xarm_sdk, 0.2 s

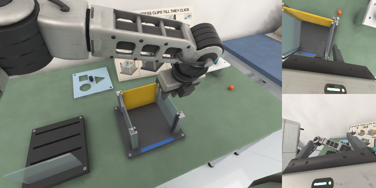R 211 -233 523, 76 64 -7, 61 -75 -25, 110. L 376 -178 135, 29 4 -96, 11 -99 0, 25. Base. Head -14 48. Camera 116 -19 461, 65 -16 -74, -24 -97 0
right.set_servo_cartesian([210.9, -233.1, 523.2, -105.6, -75.0, -34.9])
right.set_gripper_position(850)
left.set_servo_cartesian([376.1, -177.9, 135.1, -179.9, -16.9, 6.4])
left.set_gripper_position(197)
base.move(0.0, 0.0, 0.0)
head.move(-14.0, 47.9)

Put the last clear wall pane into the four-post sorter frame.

right.set_servo_cartesian([210.8, -233.2, 523.2, -105.7, -75.0, -34.9])
left.set_servo_cartesian([383.0, -158.4, 157.8, -180.1, -17.4, 6.5])
base.move(-0.3, 0.0, 0.0)
